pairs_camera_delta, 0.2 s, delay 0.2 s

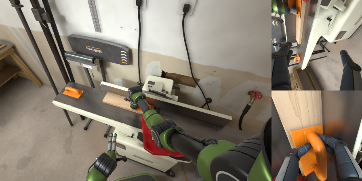R 17 103 1059, 18 11 98, 28 -96 6, 1, tips 0 -8 142, 12 11 147, -12 10 146. L -131 337 799, -2 -21 98, 1 98 21, 126, tips 0 75 145, 12 -74 147, -12 -74 147. Base. Camera 948, 0 -61 -79

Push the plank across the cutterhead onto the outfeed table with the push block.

R: position x=-18 y=+7 z=+12 rotation rx=-0.8 ry=-0.2 rz=+0.0 grip=+38 thumb thumb_x=+0 thumb_y=-37 thumb_z=+8 index index_x=+0 index_y=+0 index_z=+0 middle middle_x=+0 middle_y=+0 middle_z=+0 | L: position x=-1 y=-1 z=+2 rotation rx=-0.2 ry=+0.0 rz=+0.0 thumb thumb_x=+0 thumb_y=+0 thumb_z=+0 | base forward=+0 left=+0 turn_left=+0.0
